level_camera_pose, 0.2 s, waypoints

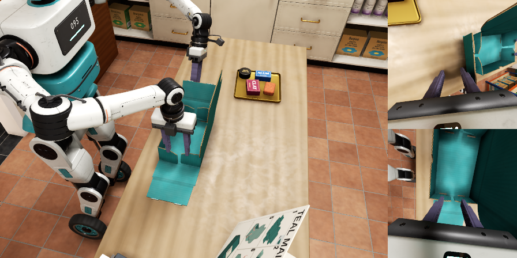R -58 807 655, 4 100 3, 97 -3 -26, 54. L -1 822 999, -11 91 -41, -23 -42 -88, 50. Base. Camera 889, 0 73 68, 100 1 0
R485702414504600503597497474054 L500705500489591459477458412050 B500500500

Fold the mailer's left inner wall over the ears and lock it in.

R486704413503600502597498474055 L497702487489590457478456413050
